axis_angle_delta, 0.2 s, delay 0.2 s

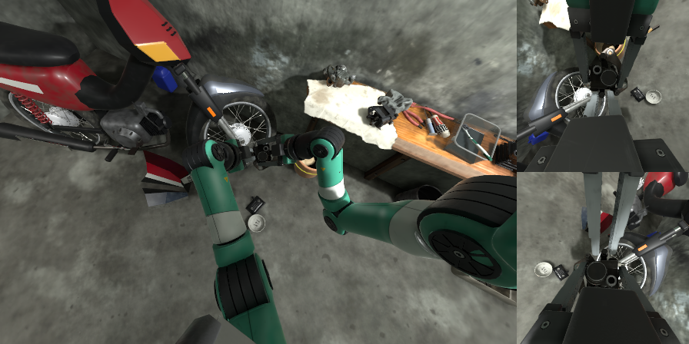R 361 -285 53, 67 8 -74, 56 -72 42, 61. L 381 -253 76, -5 -56 -83, -69 62 -37, 17. Base. Camera 228 -48 578, 19 -31 -93, -86 -51 0

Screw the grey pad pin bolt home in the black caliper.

right position: 0.0 0.0 0.2; rotation: -0.69 -0.72 0.00 0.1; gripper: 5.1
left position: 0.2 -0.2 -0.4; rotation: 0.05 0.56 0.83 56.8
base: 0.0 0.0 0.0
